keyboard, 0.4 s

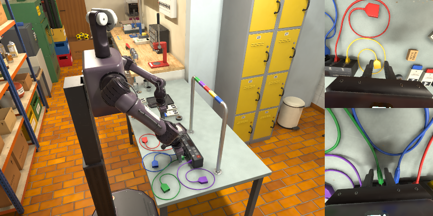R 77 1089 1100, 14 99 4, -30 0 95, 30. L -28 964 1403, 7 100 2, -30 0 95, 30. Base. Camera 1873, -2 53 85, 100 3 0

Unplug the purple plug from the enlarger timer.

R> d1 r4 w1
